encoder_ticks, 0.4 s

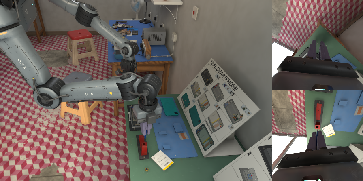R joints 15 10 15 88 18 -106 48, 486 -432 145, -1 0 -100, 99 13 -1, 7. L joints 61 -14 -101 29 -61 -9 65, 503 -56 28, 2 -5 -100, 93 37 0, 15. Torso joints 583. Base. Camera 303 -944 721, 21 79 -58, 97 -24 3
2218,2156,2218,3047,2254,844,2596,7,2740,1893,900,2383,1356,1942,2785,15,583,0,0,2048

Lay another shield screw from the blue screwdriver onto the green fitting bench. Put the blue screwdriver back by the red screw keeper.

2217,2154,2220,3041,2254,852,2594,6,2803,1894,723,2463,1403,2077,2935,15,583,0,0,2048
